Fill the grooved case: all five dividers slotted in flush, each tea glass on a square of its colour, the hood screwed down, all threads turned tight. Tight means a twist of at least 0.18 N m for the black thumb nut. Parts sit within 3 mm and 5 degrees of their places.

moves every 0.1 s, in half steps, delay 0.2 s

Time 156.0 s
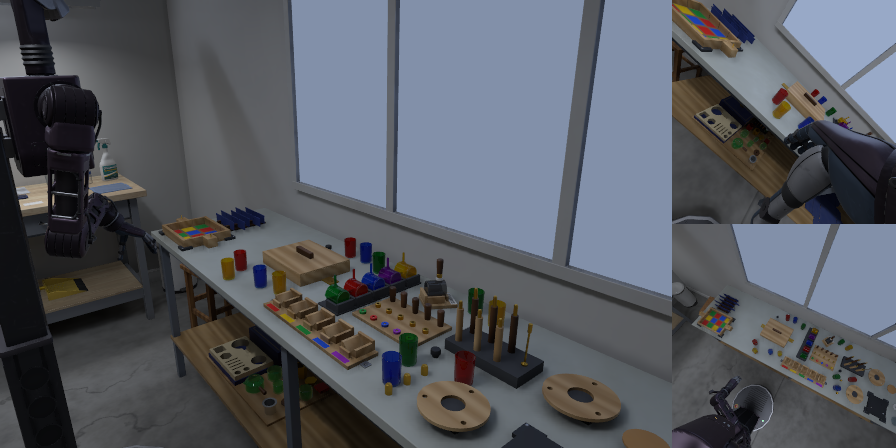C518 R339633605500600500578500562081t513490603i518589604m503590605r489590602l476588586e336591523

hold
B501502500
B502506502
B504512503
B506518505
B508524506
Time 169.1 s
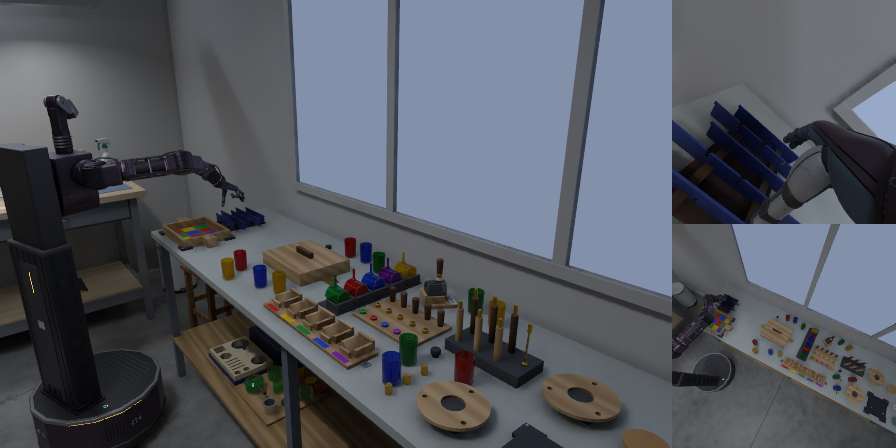C518 R372650810507600505580492559081t513489603i520589604m505590605r491533556l482533550e343588729

Re502512500
R498502500
hold
hold
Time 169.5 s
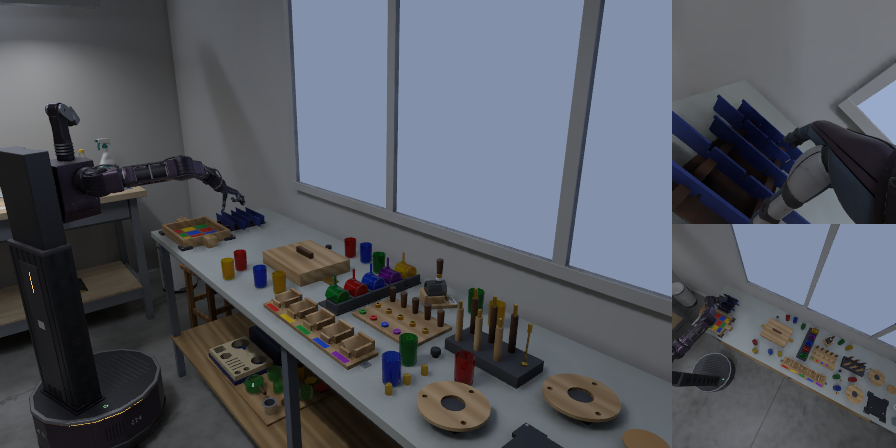C518 R372653810507600505580492559081t513489603i520589604m505590605r491533556l482533550e343591729

hold
R496514500t500502501i500498501m500498500
R496528500t500512501i500485501m500488500
R498536500t500511501i500486501
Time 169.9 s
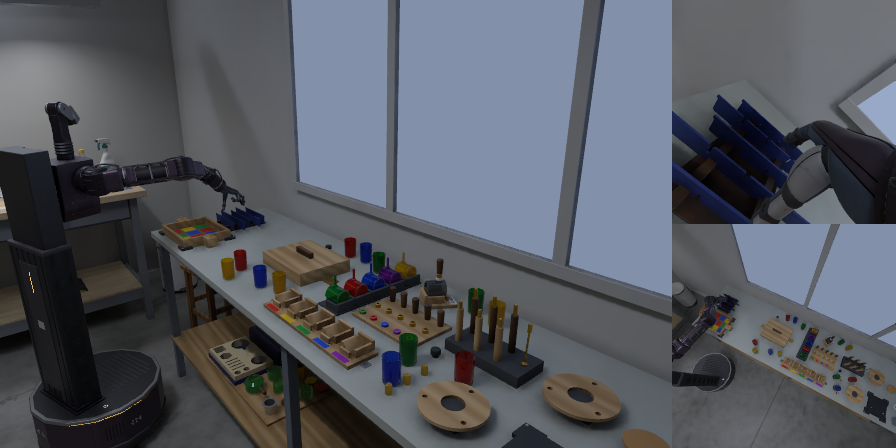C518 R372653810507600505580492559081t513489603i520589604m505590605r491533556l482533550e343591729

R498534500t500513500i500489500m500488500
R498522500t500511500i500491500m500488500
Rt500513500i500489500m500488500
Rt500514500i500490500m500488500
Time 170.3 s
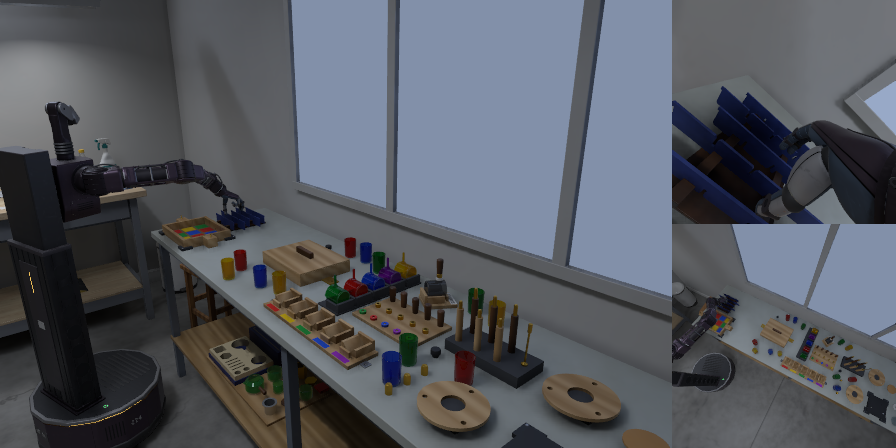C518 R372660810507600505580492559059t513503604i520574606m505576605r491533556l482533550e342595730

R496498498t500512500i500488500m500488500
Rt500510500i500494500m500489500
Rt500503500i500493500m500495500
Rt500503500m500497500
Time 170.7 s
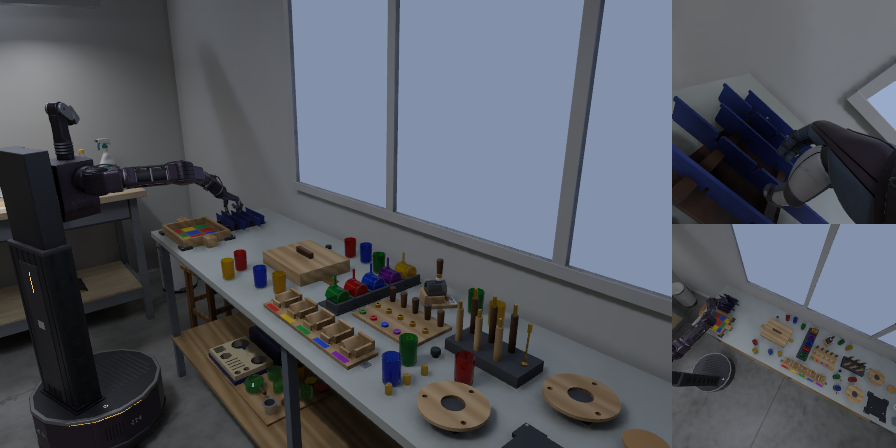C518 R372661810507600505580492559030t513518605i520560606m505561606r491533556l482533550e342595730

Rt500503499i500495499m500497499l500500499
Rt501512497i499493498m500493498r500500498l500500498
R496502500t500501500i500501500m500499500r500501500l501500500
R494510501m500502501
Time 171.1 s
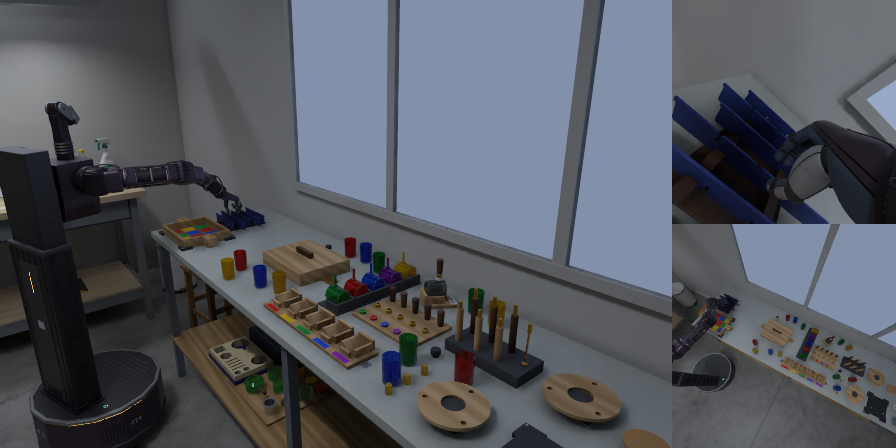C518 R372661810507600505580492559019t513523604i520554605m505555605r491533556l482533550e342595730

R494518501i501504501r500500501l500500501
R496526500
R498526498e495508506
R498522498
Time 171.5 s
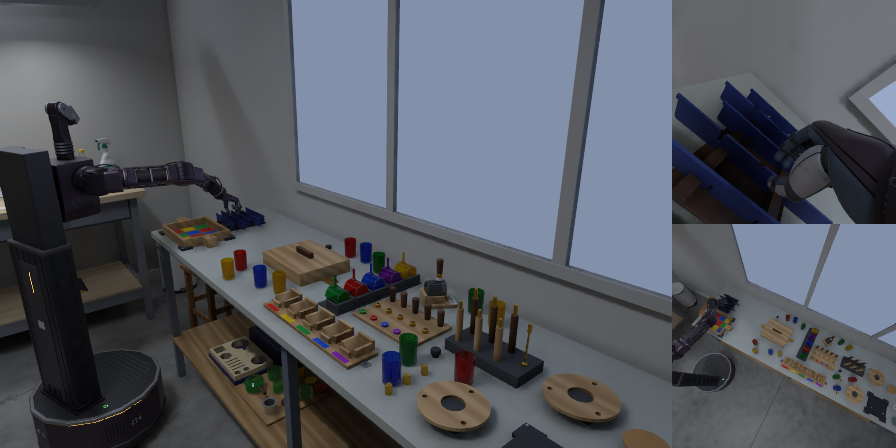C518 R371664810507600505580492559019t513524604i520556606m505556605r492534556l482533550e342597731

R498512500
R496506500
hold
hold
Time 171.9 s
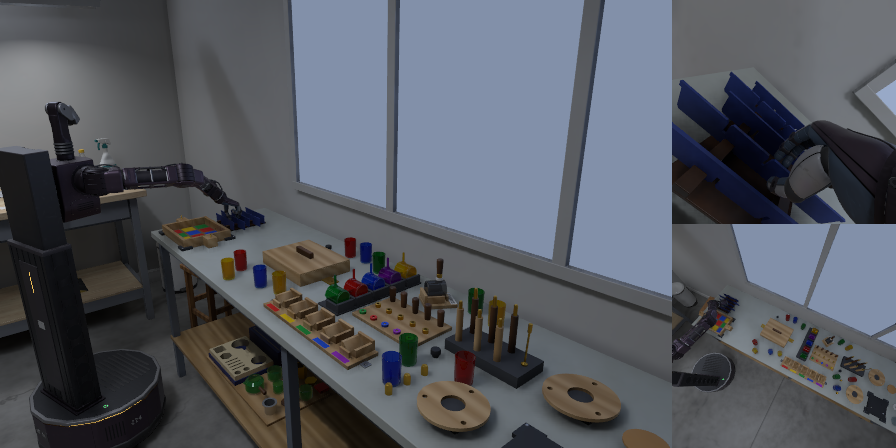C518 R371668810507600505580492559020t513523604i520556606m505556606r492534556l482533550e341599732

hold
R498500500t500505500i500494500m500494500
hold
R498500500t500505500i500494500m500494500
Rt500505500i500494500m500494500
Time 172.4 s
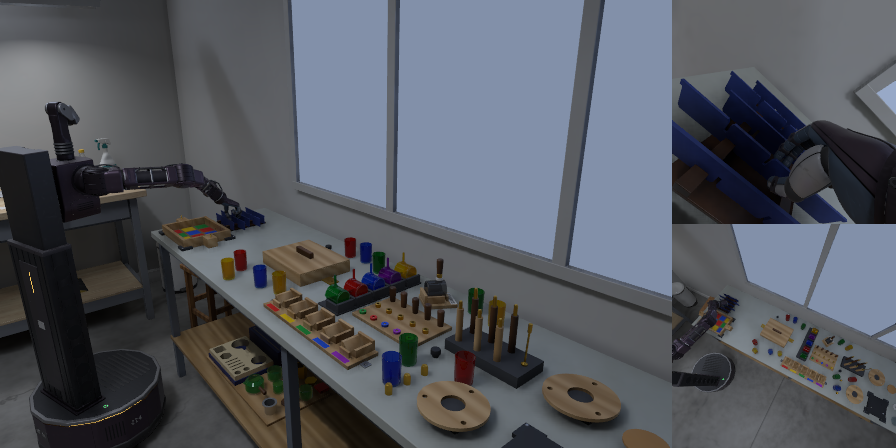C518 R371668810507600505580492559013t513526604i520552606m505552606r492534556l482533550e341599732

Rt500504500i500494500m500494500
Rt500504500i500493500m500494500
Rt500505500m500495499
Rt500505500i499498499m500499499
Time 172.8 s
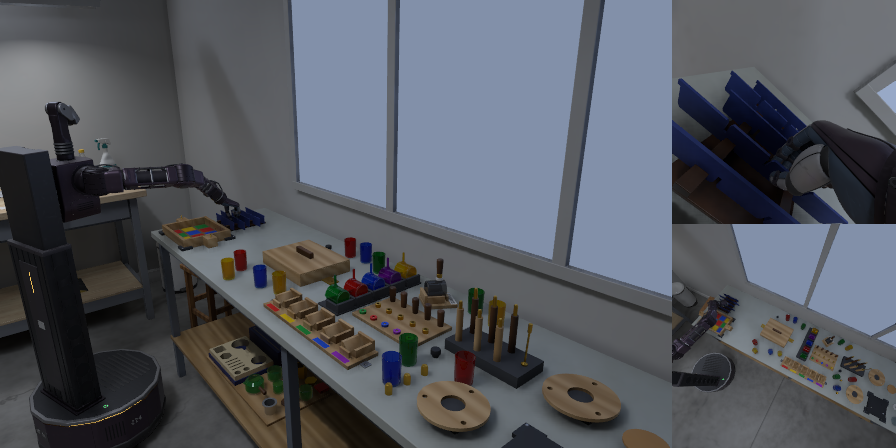C518 R371668810507600505580492559002t513531605i520546606m506545606r492534556l482533550e341599732

Rt501509497i498494498m499495497
Rt503524488i496487494m498488493r500500498l501500498
Rt505535477i494480489m498481488
Rt506537475i494478488m497480487r500500497
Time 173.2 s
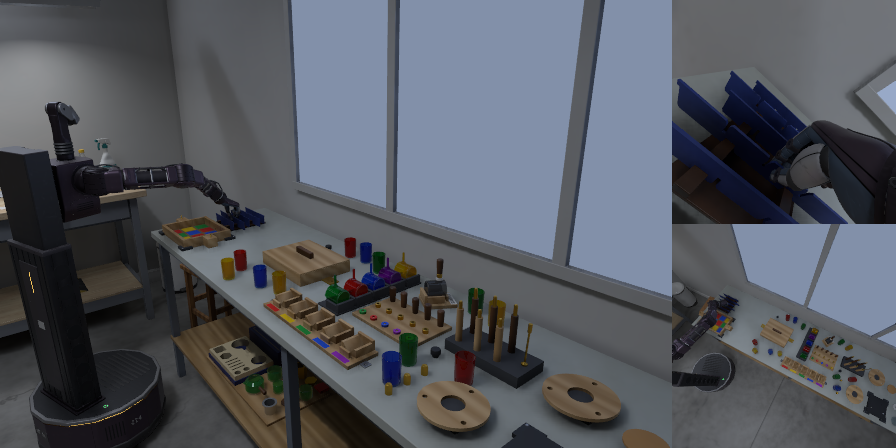C518 R371668810507600505580492559000t513533605i520544606m506544605r492534555l482533550e341599732

Rt506537475l501500498
Rm497480487r500500498
Rr500500498l500500498
Rt506536476r500500498l500500498
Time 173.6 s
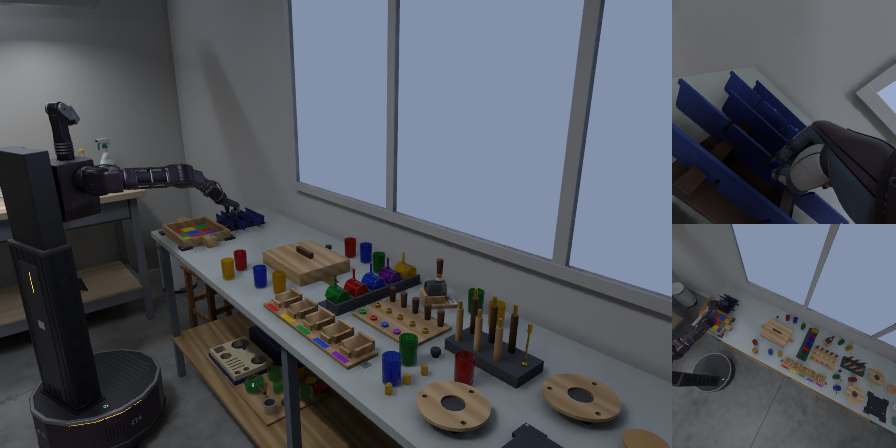C518 R371668810507600505580492559000t513534604i520543606m505544605r492533552l483533547e341599732

hold
Rr500500498l502498502
hold
hold
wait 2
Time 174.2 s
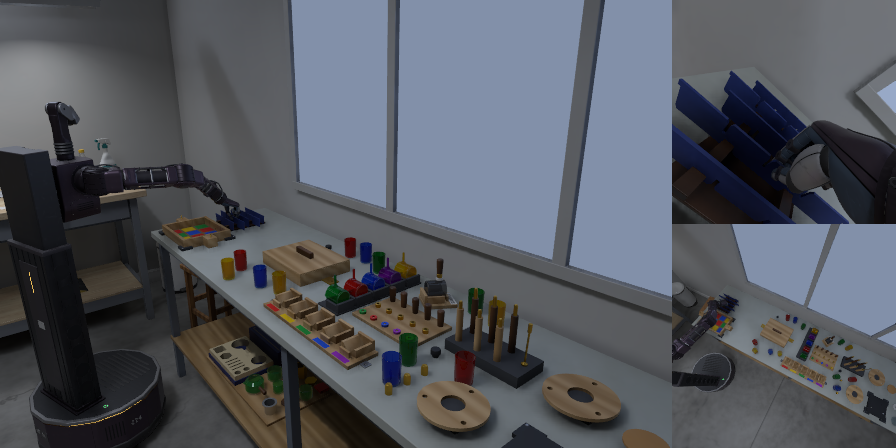C518 R371668810507600505580492559000t513534604i520543606m505543605r492533550l484531548e341599732

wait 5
R498482500
R496462500
R491436493
R484420484
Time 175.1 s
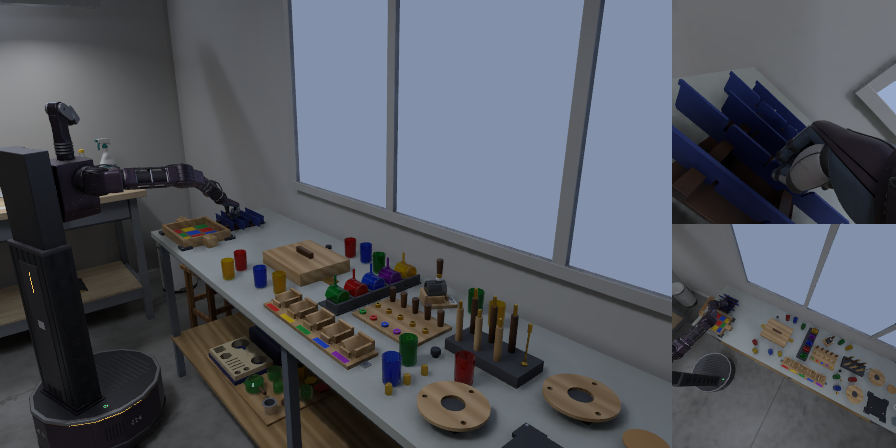C518 R371666810507600505580492559000t513534604i520543606m505543605r492533550l484531548e342597731

R464428462
R444448441e525456438
R430474428e524468434
R422492421e519480440
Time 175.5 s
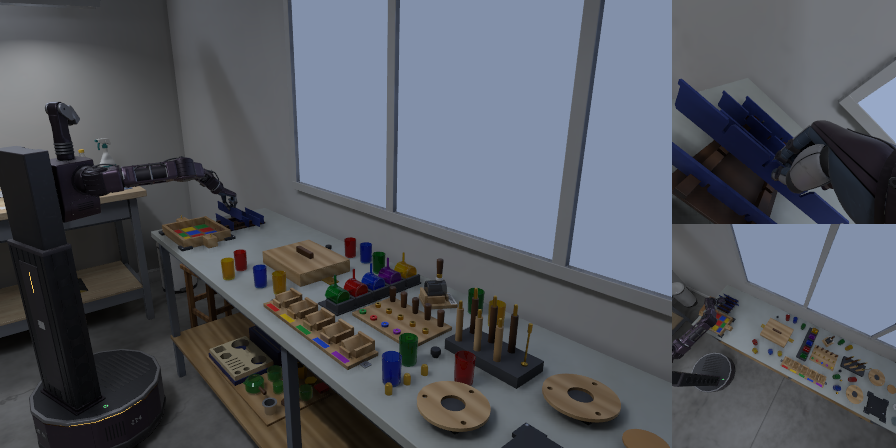C518 R366653805507600505580491559000t513534604i520543606m505543605r492533550l484531548e346588722

R421502417e517490442
R423504419e514498447
R430512428e511506459
R442524441e507510475
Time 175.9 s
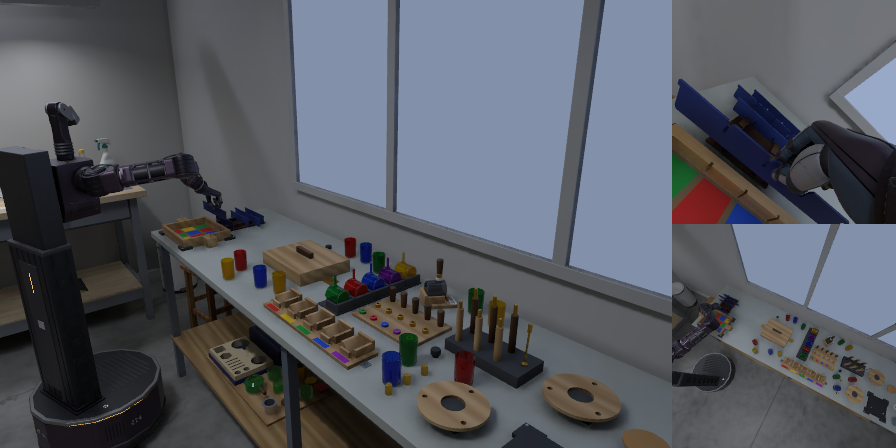C518 R351650789507600506580491559000t513534604i520543606m505543605r492533550l484531548e349585710

R464532466
R485532488
R496522500
hold
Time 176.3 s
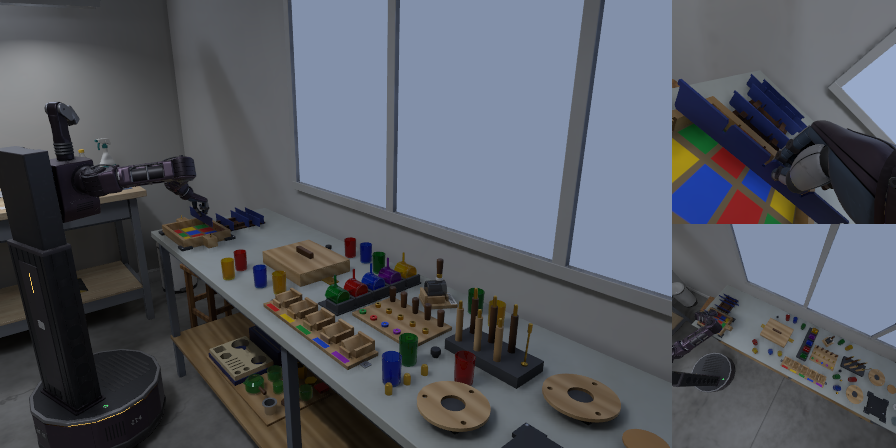C518 R342655779507600506580491559000t513534604i520543606m505543605r492533550l484531548e350588707

hold
hold
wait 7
R502504500502500496500
R504510500507500495500
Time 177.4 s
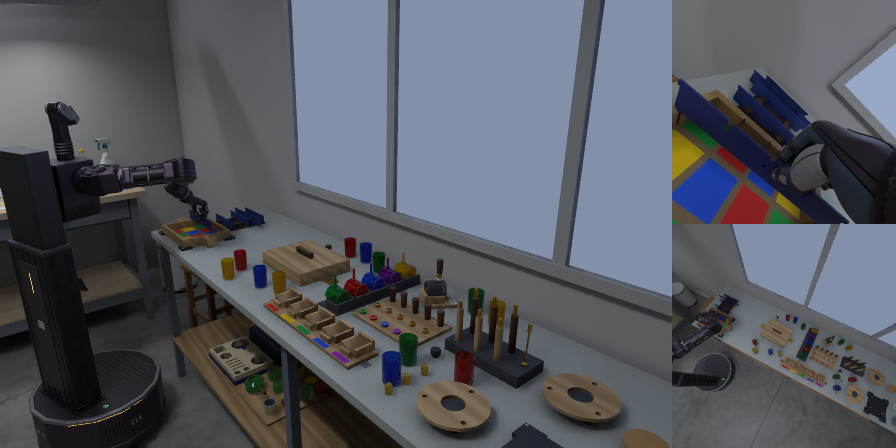C518 R342657779507600505580492559000t513534604i520543606m505543605r492533550l484531548e350589708

R502512500
hold
R498502500
hold
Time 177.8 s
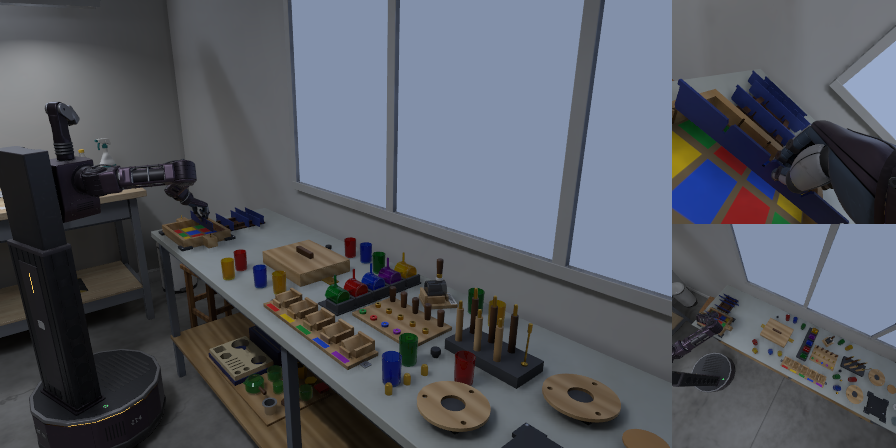C518 R343659779509599508580488559000t513534604i520543606m505543605r492533550l484531548e350590708

R498500500
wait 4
R498506500
R498512500
R498512500
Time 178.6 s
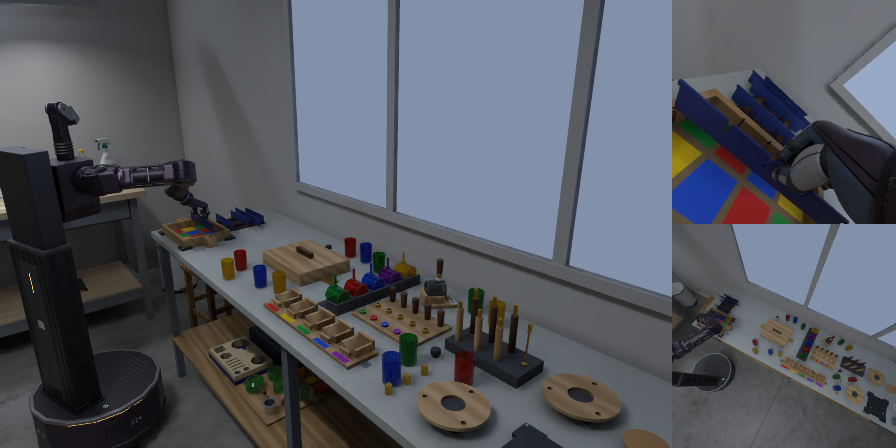C518 R343660779509599508580488559000t513534604i520543606m505543605r492533550l484531548e350591708

hold
hold
R498500500
hold
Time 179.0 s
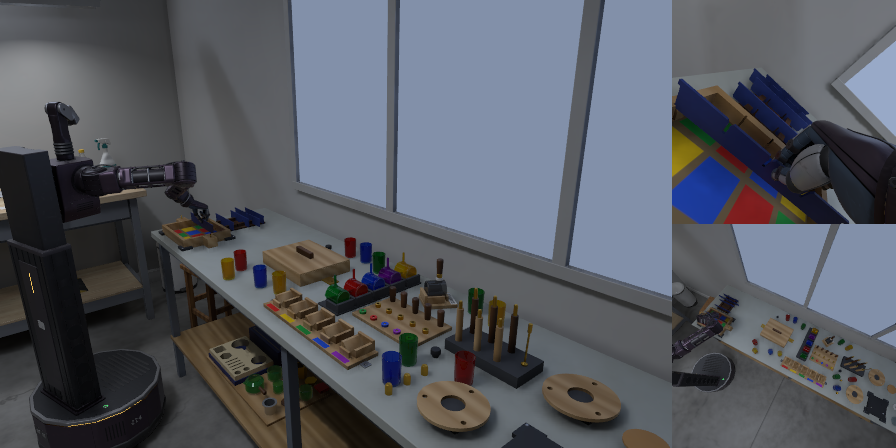C518 R343661779509599508580488559000t513534604i520543606m505543605r492533550l484531548e350592708

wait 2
R498506500
R498514500
R498520500
R498524500
R498524500
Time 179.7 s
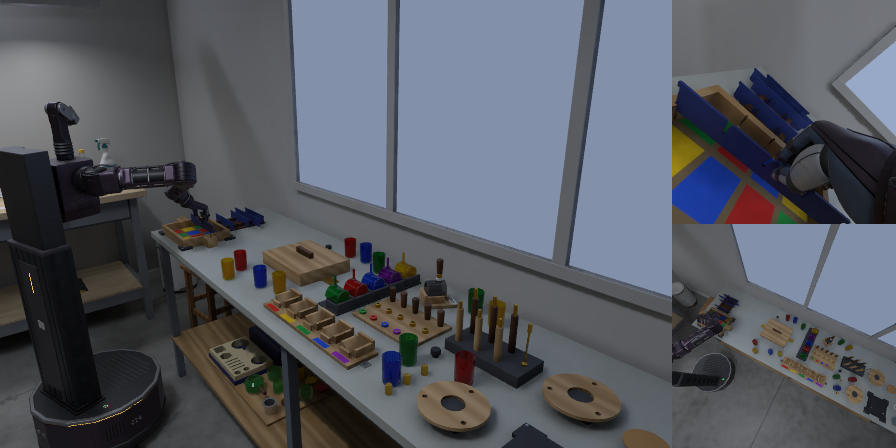C518 R343663779509599508580488559000t513534604i520543606m505543605r492533550l484531548e350593708

R498522500
R498520500
R498516500e500504504
R498514500e500502504
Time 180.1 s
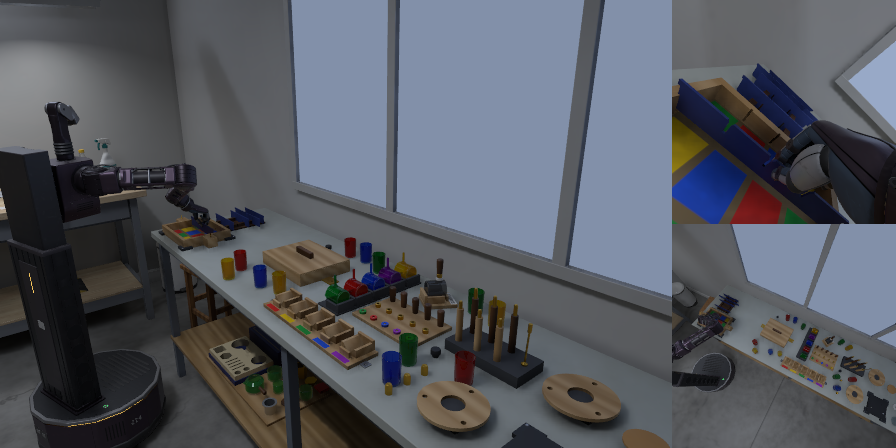C518 R343667779509599508580488559000t513534604i520543606m505543605r492533550l484531548e350595709

R498510500
hold
hold
hold
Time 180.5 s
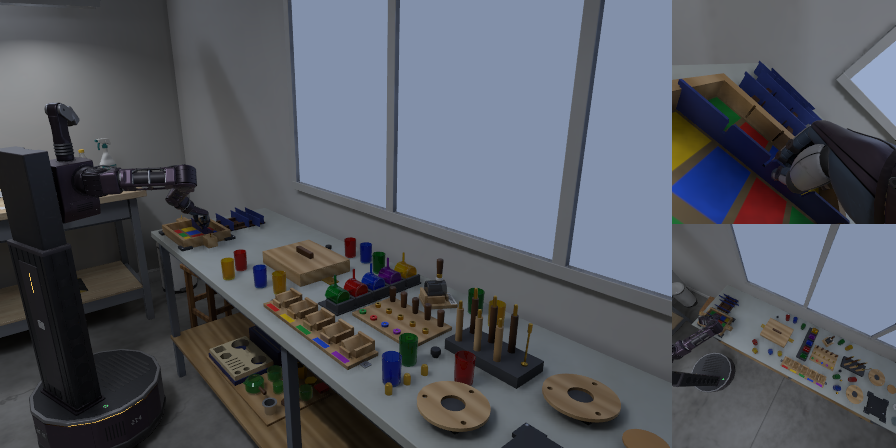C518 R343668779509599508580488559000t513534604i520543606m505543605r492533550l484531548e350596710

Rt503520491i497489495m499489494l500499500
Rt500499500i500499500m500499500l500500501
Rt500498500i500502500m501502500l500501500
Rt500496500i500504500m502504500l500501500
Rt500491500i500510499m501511499r500500501l500501500
R498500500t500489500i500511498m500511499r500500502l500501501
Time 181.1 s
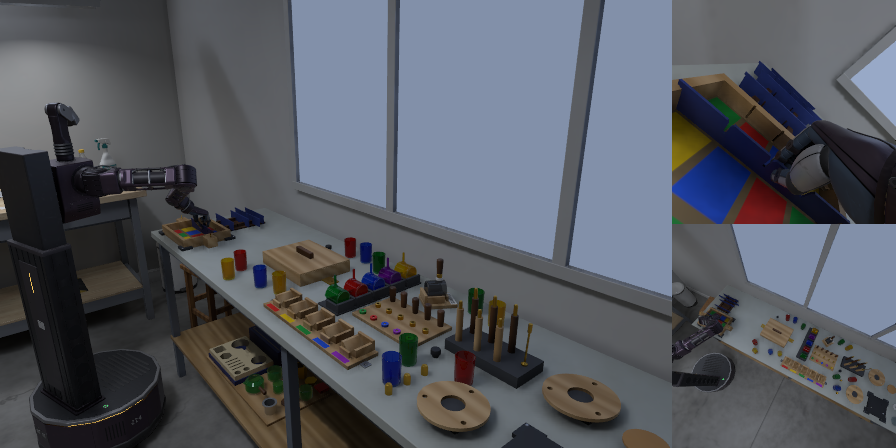C518 R343669779509599508580488559001t512532604i520545606m505545606r492533550l483531548e350596710

Rt500494500i500511498m500507500r500501504l500501502
Ri500505499l500501502
R498498502r500501503l500501501
Rr500500502
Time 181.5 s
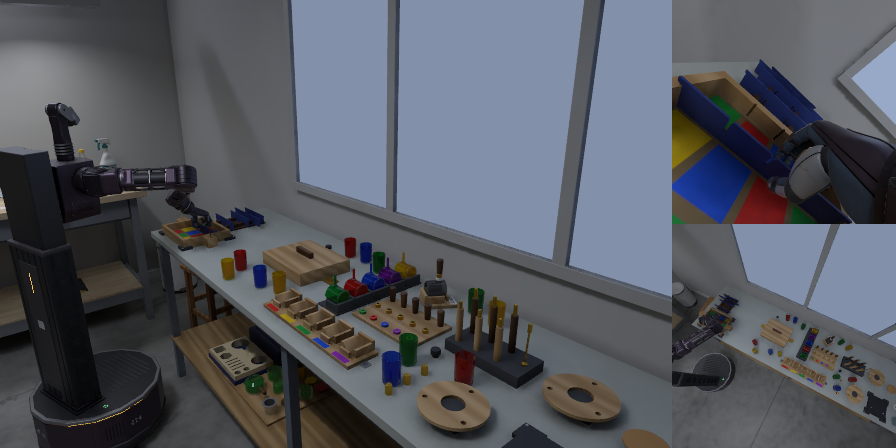C518 R343669779509599508580488559020t512523604i520555605m505556605r492534552l482532549e350596710

Ri500499501
R498490500
R498476500r500500501
R504454504
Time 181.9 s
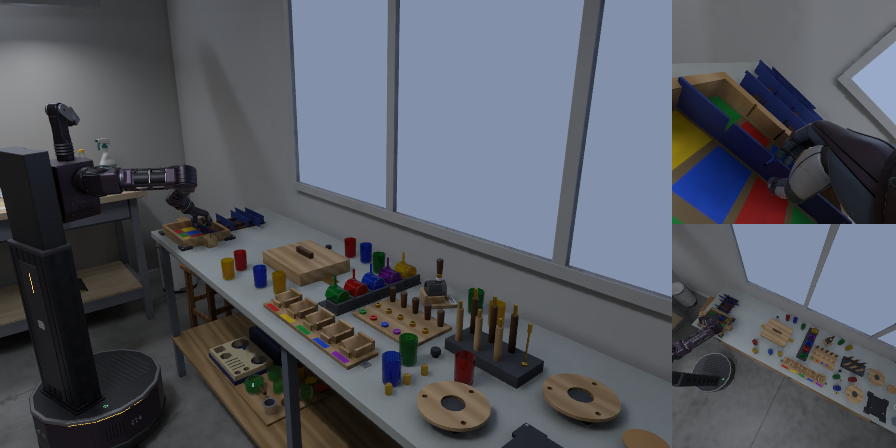C518 R343669779509599508580488559020t512523604i520556605m505555605r492534555l482533550e350596710

R513434514
R530436534e498460502
R554460556498500500500e493474523
R570484572e490488539
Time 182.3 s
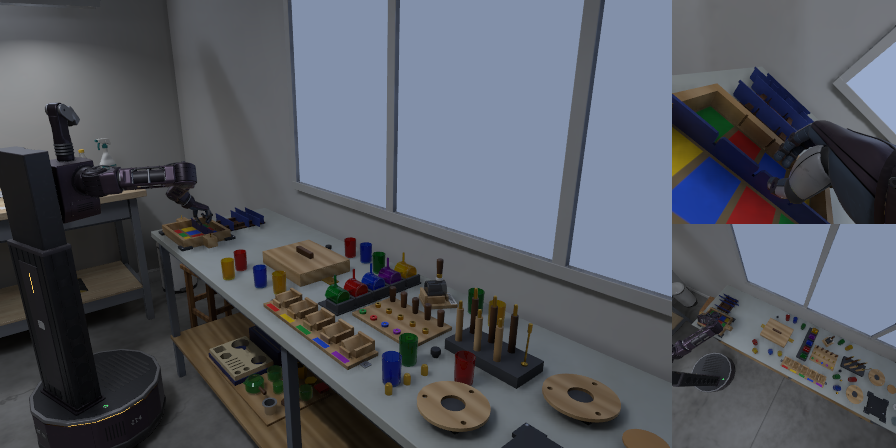C518 R345659781509599508580488559020t512523604i520555606m505555605r492534555l482533550e350589709

R578496577498500502500e486500549
R578498579e481504558
R576498577498500500500
R563498566498500500500
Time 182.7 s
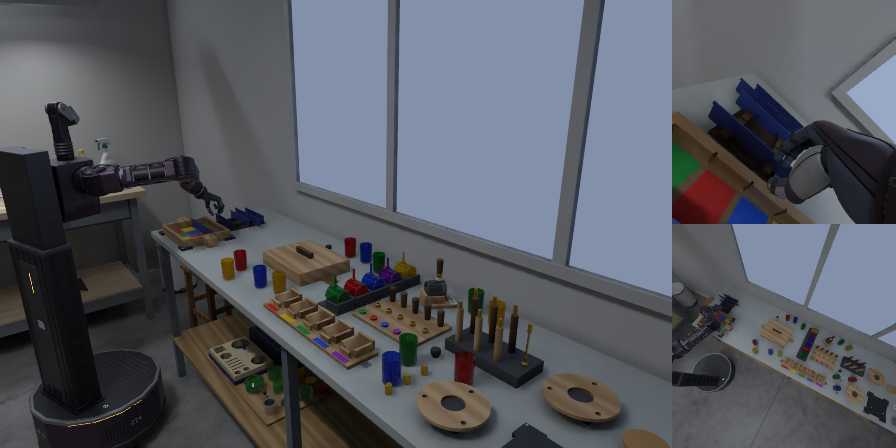C518 R359656796508600506580490559020t512523604i520555606m505555605r492534556l482533550e347588718

R545498545
R525500525
R509500509
hold
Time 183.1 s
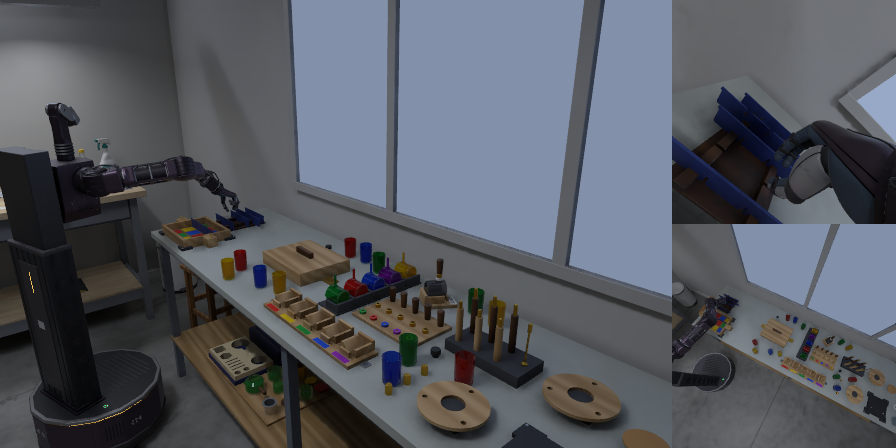C518 R371656807507600505580492559020t512523604i520555606m505555605r492534556l482533550e344591727

hold
B501500500
B509497500
B523493500
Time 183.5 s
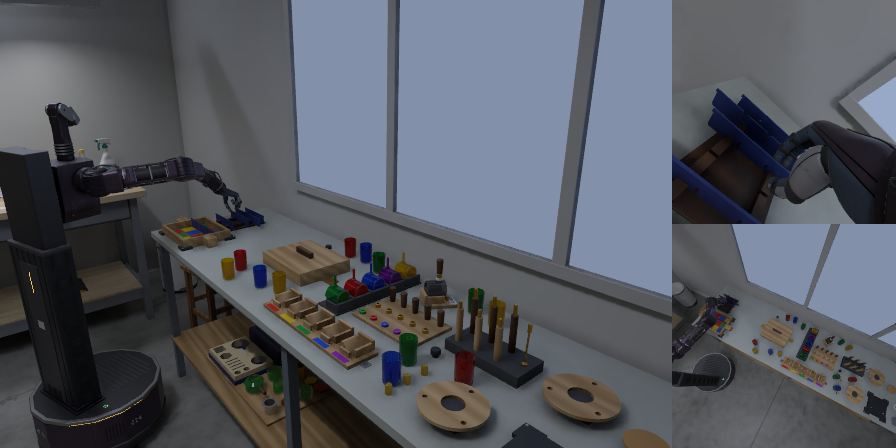C518 R372656808507600505580491559020t512523604i520555606m505555605r492534556l482533550e343591728

B537490501
B541489501
R501504506 B537490501
B523493501
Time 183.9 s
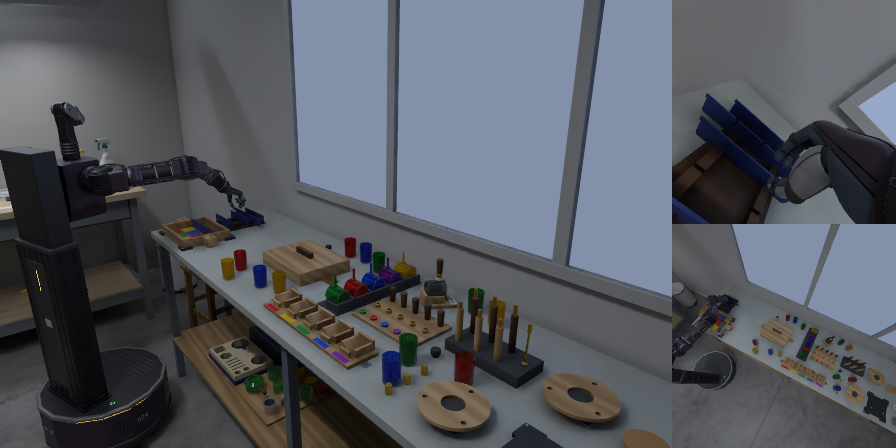C518 R381656815508600505580491559020t512523604i520555606m505555605r492534556l482533550e354591737

hold
hold
hold
hold
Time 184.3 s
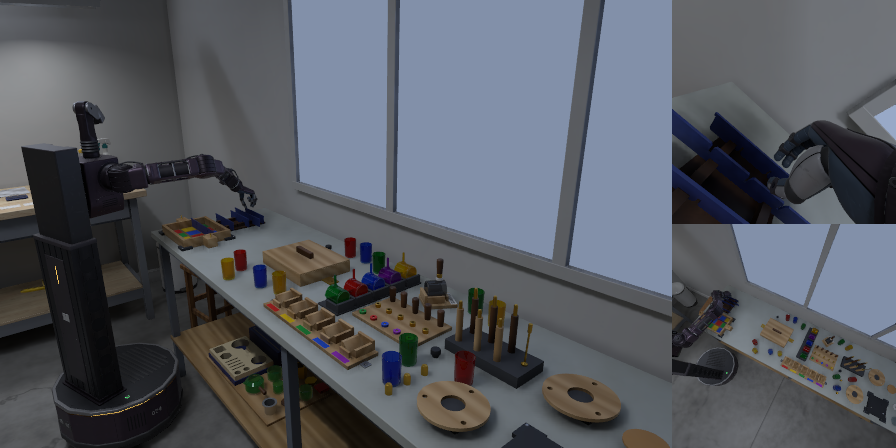C518 R388656822507600505580491560020t512523604i520555606m505555605r492534556l482533550e359591741

hold
hold
hold
hold
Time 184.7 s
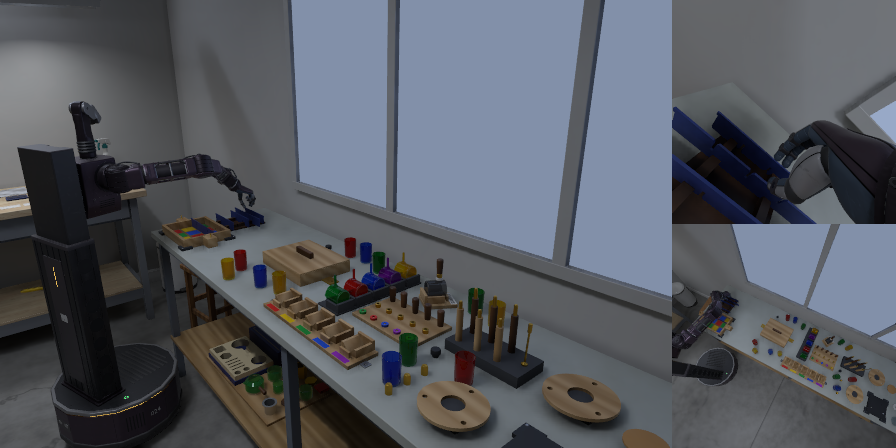C518 R387656822507600505580491559020t512523604i520555606m505555605r492534556l482533550e359591741

hold
hold
hold
hold
hold
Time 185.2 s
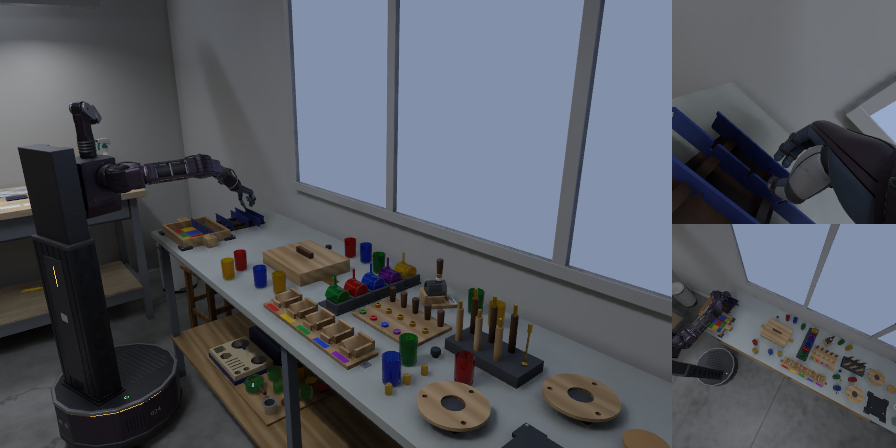C518 R387656822507600505580491559020t512523604i520555606m505555605r492534556l482533550e359591741

R496512498
R496528498
R496542498
R496544500500500502500
R496542500
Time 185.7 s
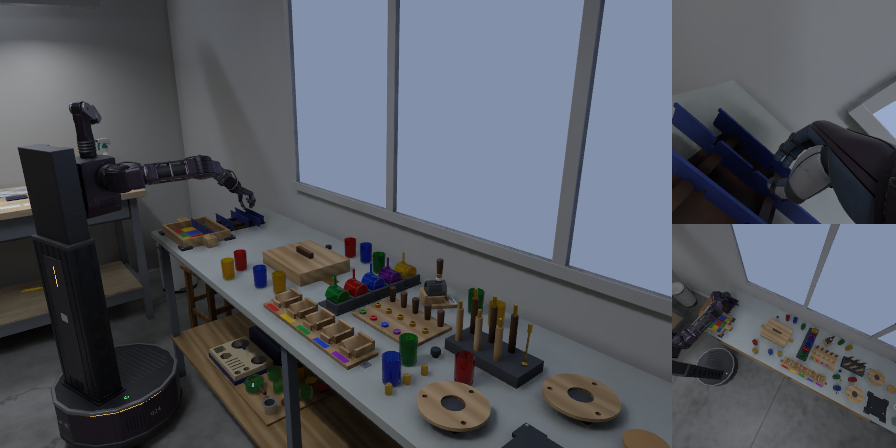C518 R387660821507600505580491559020t512523604i520555606m505555605r492534556l482533550e358594742

R498532500
R498518500
hold
hold
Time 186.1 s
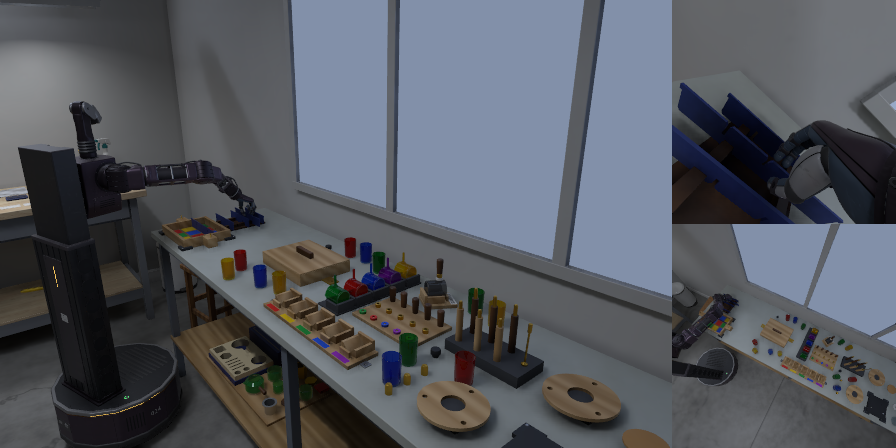C518 R387668821506600505580492560020t512523604i520555606m505555605r492534556l482533550e358599743

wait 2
Rt500504501i500493500m500495500
R498500500
Rt500504500i500493499m500495500
Rt500506500i500493500m500494500
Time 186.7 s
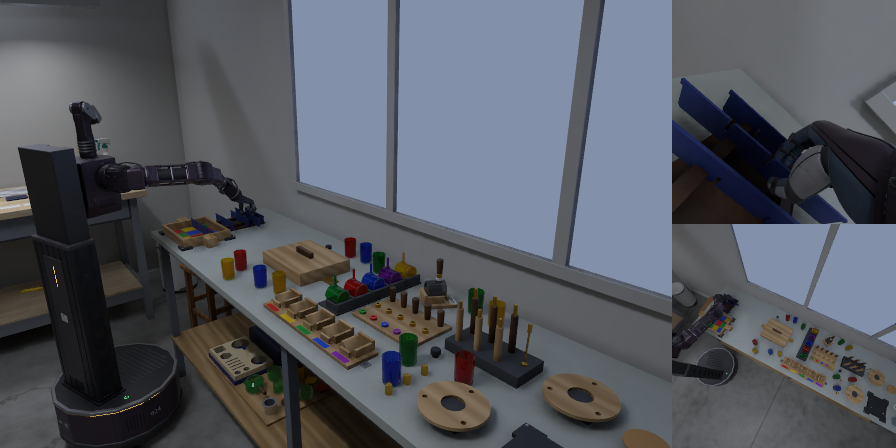C518 R387668821506600505580492560015t512524605i520552606m505553606r492534556l482533550e358599743

Rt500506500i500494500m500495500
Rt500505500i500495500m500494500
Rt500506500i499496499m500494500
Rt501508497i498493497m500497498
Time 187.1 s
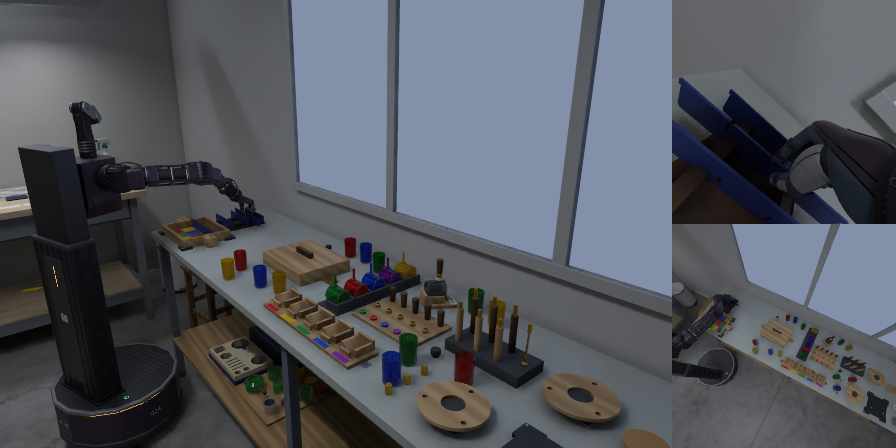C518 R387668821506600505580492560004t512530605i521546606m505547606r492534556l482533550e358599743

Rt503523489i496486494m499491494r500500498l500500499
Rt506536478i494480490m498485489l500500498
Rt506539474i492479488m498483488r500500497
Rm498483489l501500498
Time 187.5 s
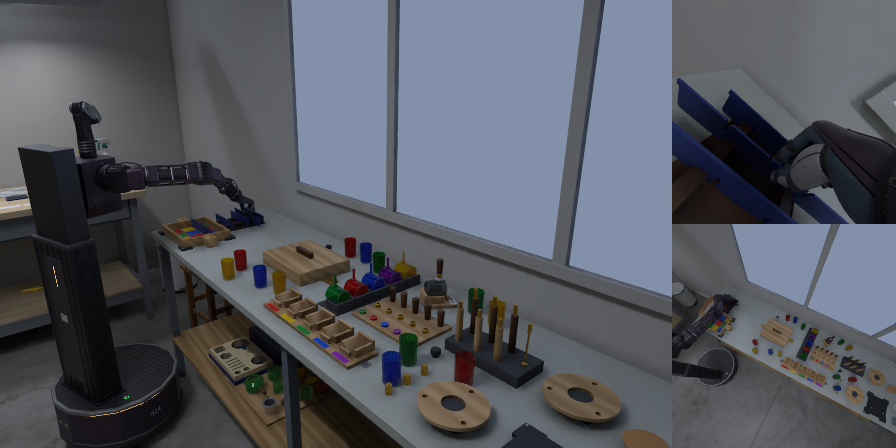C518 R387668821506600505580492559000t513533604i522543606m505543605r492534555l482533549e358599743

Ri492478488r500500498l501501498
Rr500500498
Rr500500498l500500498
hold
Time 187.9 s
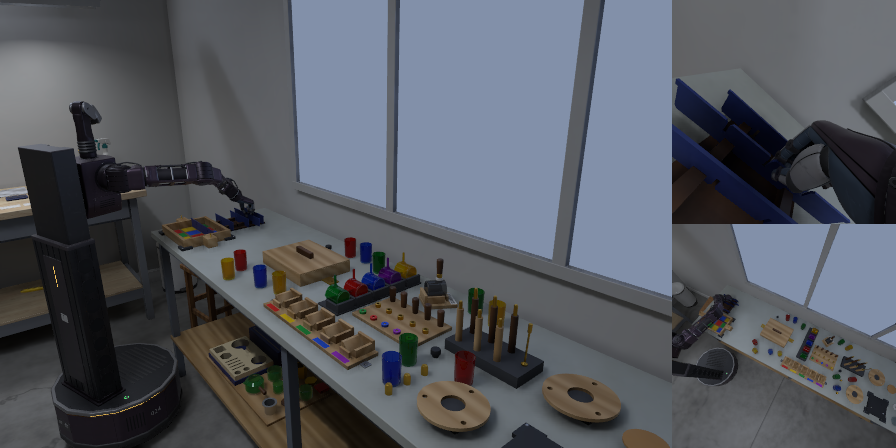C518 R387668821506600505580492559000t512534604i521543606m505543604r492534552l483533547e358599743

Rr499500498l500500498
Ri493479489l502497503
hold
hold
Rl501500501
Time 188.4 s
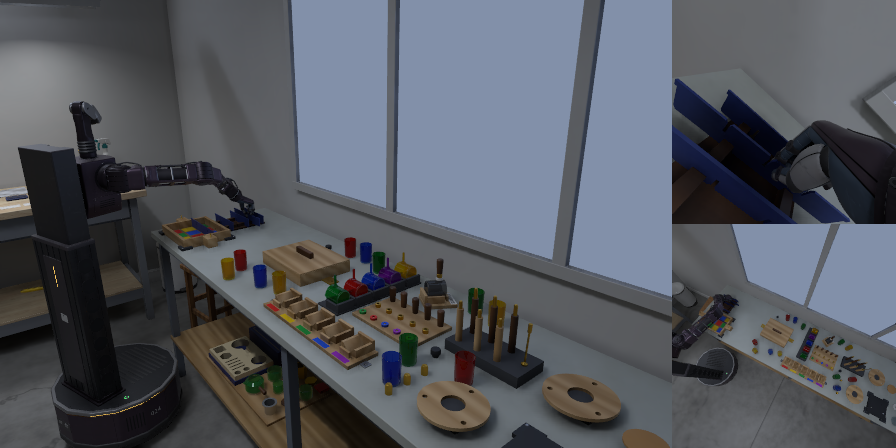C518 R387668821506600505580492559000t512534604i521543606m506544605r491534550l483531546e358599743

Rt507537476
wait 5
R496480498
R496460498
R491434493
